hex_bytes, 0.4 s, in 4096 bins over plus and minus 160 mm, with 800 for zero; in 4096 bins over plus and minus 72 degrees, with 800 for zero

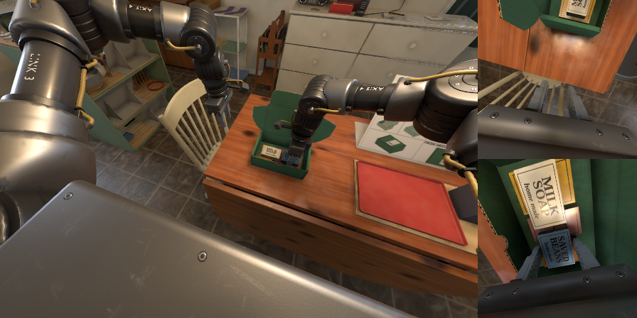R 212 526 384, 0 100 0, 34 0 94, 59. L -51 407 475, 13 99 9, -33 13 -93, 36. Base. Head 20 55. Camera 1317, 0 81 58, 100 0 0

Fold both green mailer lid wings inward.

7B67E36688017FF7E3765800800800800800800AC8800800800800800
